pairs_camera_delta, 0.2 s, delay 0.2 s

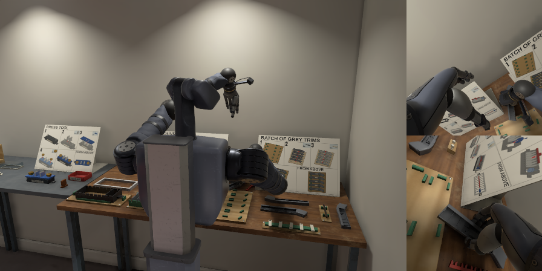R 181 261 1694, 1 98 18, -79 -10 60, 32, tips 16 24 124, 21 71 125, 4 71 125, -13 70 122, -27 69 109. L 158 -112 1577, 2 97 25, -25 25 -94, 96, tips 15 12 123, 21 -106 124, 4 -106 125, -13 -107 122, -28 -104 102. Base. Camera 705, -2 -97 -25

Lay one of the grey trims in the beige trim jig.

R: position x=-8 y=-58 z=-23 rotation rx=+0.3 ry=+2.8 rz=+0.8 grip=-16 thumb thumb_x=-1 thumb_y=+16 thumb_z=-4 index index_x=+0 index_y=-11 index_z=-2 middle middle_x=+0 middle_y=-5 middle_z=-1 ring ring_x=+0 ring_y=-3 ring_z=-1 little little_x=+0 little_y=-2 little_z=+0 | L: position x=+0 y=+0 z=+0 | base forward=+0 left=+0 turn_left=+0.0
